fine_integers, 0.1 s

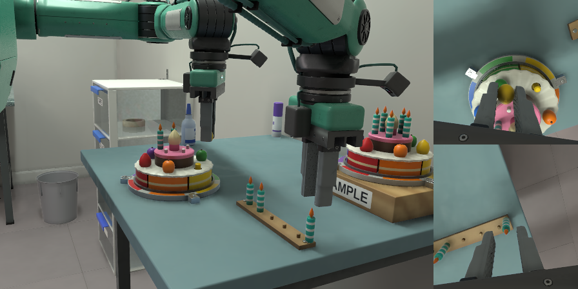R 548 -419 78, 0 0 -100, -8 -100 0, 27. L 493 -132 99, 0 0 -100, -48 -88 0, 20. Camera 248 -854 260, 33 91 -23, 94 -34 3
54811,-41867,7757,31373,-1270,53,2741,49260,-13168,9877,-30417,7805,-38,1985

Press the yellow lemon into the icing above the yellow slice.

54815,-41877,7744,31374,-1270,43,2741,46827,-16505,9461,-29301,11283,-20,0
